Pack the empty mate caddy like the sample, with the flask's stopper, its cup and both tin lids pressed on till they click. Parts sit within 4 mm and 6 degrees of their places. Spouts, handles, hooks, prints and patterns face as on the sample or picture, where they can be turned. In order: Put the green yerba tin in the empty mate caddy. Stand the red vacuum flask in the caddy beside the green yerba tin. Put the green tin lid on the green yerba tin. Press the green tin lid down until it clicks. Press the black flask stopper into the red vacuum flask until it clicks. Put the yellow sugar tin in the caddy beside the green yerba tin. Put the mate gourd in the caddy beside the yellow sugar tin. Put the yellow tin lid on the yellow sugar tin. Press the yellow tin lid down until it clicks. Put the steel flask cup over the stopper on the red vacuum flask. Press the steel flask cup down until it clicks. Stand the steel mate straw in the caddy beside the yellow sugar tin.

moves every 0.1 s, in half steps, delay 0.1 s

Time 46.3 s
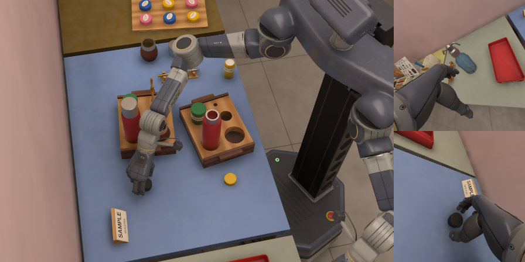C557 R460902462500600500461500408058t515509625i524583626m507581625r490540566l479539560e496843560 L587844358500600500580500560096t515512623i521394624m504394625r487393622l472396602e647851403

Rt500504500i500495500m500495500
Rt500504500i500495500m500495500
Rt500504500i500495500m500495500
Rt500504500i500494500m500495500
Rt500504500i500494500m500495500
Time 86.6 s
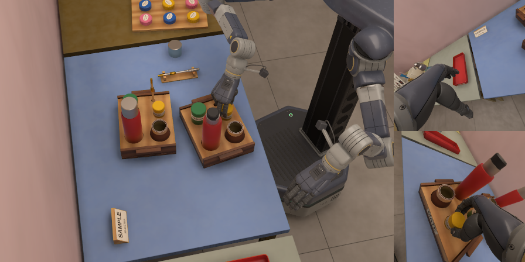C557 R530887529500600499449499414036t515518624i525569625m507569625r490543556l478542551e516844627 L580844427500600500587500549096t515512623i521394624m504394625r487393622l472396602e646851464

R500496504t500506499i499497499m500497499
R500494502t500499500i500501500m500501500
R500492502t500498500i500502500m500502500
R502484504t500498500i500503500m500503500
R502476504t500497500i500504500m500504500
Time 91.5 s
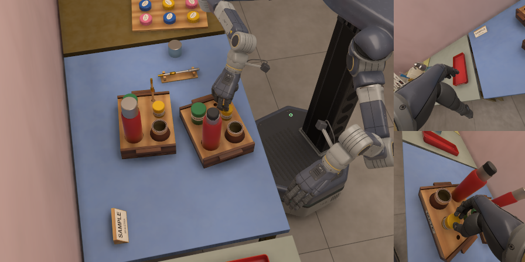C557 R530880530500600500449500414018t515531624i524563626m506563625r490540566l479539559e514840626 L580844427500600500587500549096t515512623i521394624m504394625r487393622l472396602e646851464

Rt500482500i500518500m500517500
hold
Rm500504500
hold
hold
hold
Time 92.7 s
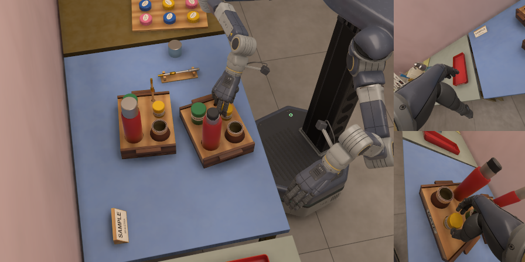C557 R531884530500600500449500414046t515517624i524578626m506577626r490540566l479539559e515841626 L580844427500600500587500549096t515512623i521394624m504394625r487393622l472396602e646851464

Ri500494500m500494500
Rt500503500i500494500m500498500
Rt500505499i499497499m500497499
Rt501518496i499492498m500492497r500501498l500500498
Rt503530492i498486496m499486495r500500497l501500497
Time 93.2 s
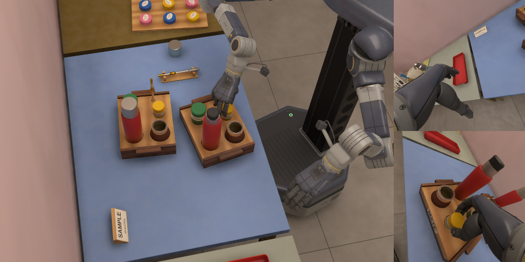C557 R530885530500600500449500414039t515519624i524573626m506573625r490540566l479539559e515842626 L580844427500600500587500549096t515512623i521394624m504394625r487393622l472396602e646851464

Rt503532491i498484496m499485495r500500497
Rt503532490i498483495m500483494r500500497l501501497
Rr500500497
Ri498483496r500500497l500500498
R500498502r500500497l500500498
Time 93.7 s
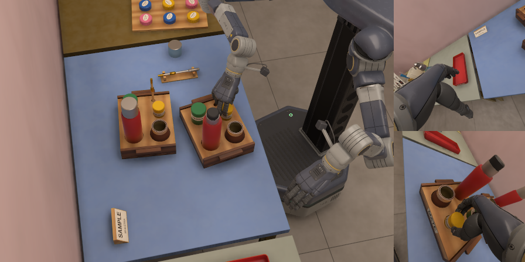C557 R530885530500600500449500414036t515521624i524572625m506572625r490540561l479540555e515842626 L580844427500600500587500549096t515512623i521394624m504394625r487393622l472396602e646851464

R500496502
R500492502r500501497l500501498
R502488502
R502488502
R500490502r499501499l500501499
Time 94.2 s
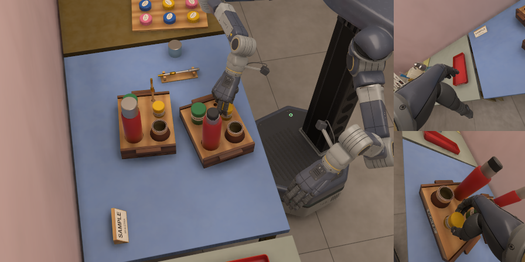C557 R530884530500600500449500414036t515521624i524572625m507572625r490541557l479541552e515842626 L580844427500600500587500549096t515512623i521394624m504394625r487393622l472396602e646851464

R500492502
hold
Rr500502499
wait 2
R500506504500502500500
R500512504500504500500
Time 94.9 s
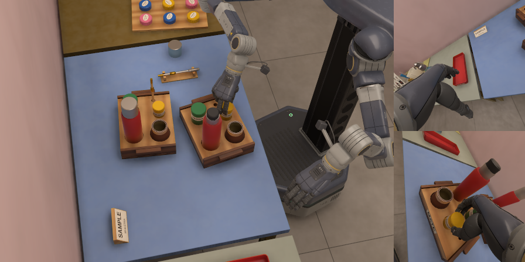C557 R530882530500600500449500414036t515521624i524572625m507572625r490543556l478542551e515841626 L580844427500600500587500549096t515512623i521394624m504394625r487393622l472396602e646851464

R500512502498506500500
R502512502498506500500
R502508502500504500500
hold
hold
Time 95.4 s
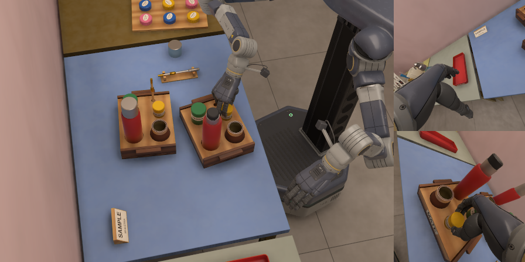C557 R530885530500600500445500416036t515521624i524572625m507572625r490543556l478542551e515843625 L580844427500600500587500549096t515512623i521394624m504394625r487393622l472396602e646851464

R502502504t502525493i498487497m499488496
R502500504t501509498i499496499m500496499
R502498504t500499500i500501500m500501500
R502494504t500498500i500502500m501502500
R500484504t500497500i500503500m500503500e496486498
R498476504t500497500i500504500m500504500e494480498
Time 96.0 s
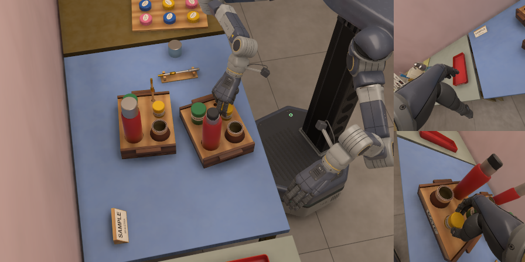C557 R531884530500600500445500416041t515518624i524574626m507574625r490543556l478542551e515843625 L580844427500600500587500549096t515512623i521394624m504394625r487393622l472396602e646851464

R493472515t500489500i500511500m500511500r500498504l501498502
R486474531t500486500i500514500m500514500r500499503l501497503
R470478556500498500500r500498506l500498505
R458484577r500500504
R450490588500498500500r500500504l500500502e522494605
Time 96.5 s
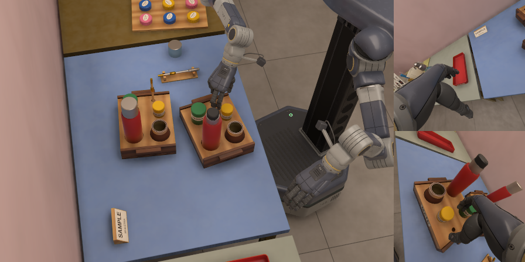C557 R525878538500600500446500416070t515504624i524589626m506589625r490541561l478539555e515840633 L580844427500600500587500549096t515512623i521394624m504394625r487393622l472396602e646851464

R451494592r500500502l501500502e532496606
R449498594500498500500r500500502e542496603
R449502592r500500502l500500502
R449504592
R451506592r500499501l500500501
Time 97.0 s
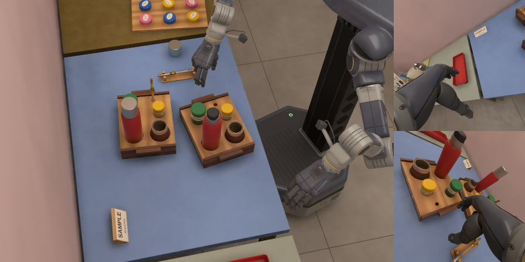C557 R511878563500600500447500415072t515503624i524590626m506590625r490541565l479539558e525839661 L580844427500600500587500549096t515512623i521394624m504394625r487393622l472396602e646852464

R449510592502498500500r500499501e559502570
R449512592e556496558
R451514592
R451516592500498500500
R450518590
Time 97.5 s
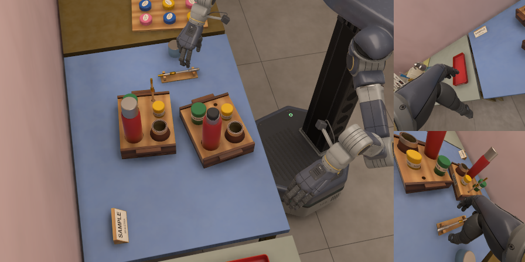C557 R497881588500600500448500415072t515503624i524590626m506590625r490540566l478539559e542840679 L580844427500600500587500549096t515512623i521394624m504394625r487393622l472396602e646851464

R450520590e540508523
R452524590e531506516
R456524583e525508512
R465522569
R474520550
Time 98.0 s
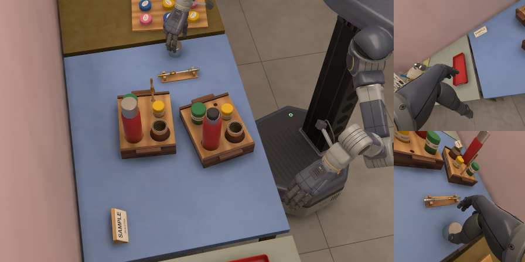C557 R484887612500600500448500414072t515503624i524590626m506590625r490540566l478539559e553844686 L580844427500600500587500549096t515512623i521394624m504394625r487393622l472396602e646852464

R486518527502498500500
R497514510
R502508502
hold
hold
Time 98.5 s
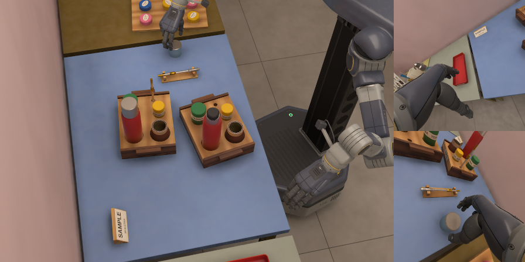C557 R481891617501600501449501414072t515503624i524590626m506590625r490540566l478539559e554846686 L580844427500600500587500549096t515512623i521394624m504394625r487393622l472396602e646852464

hold
hold
hold
R502498498
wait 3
R502516500498500502500t500506500i500496500m500495500
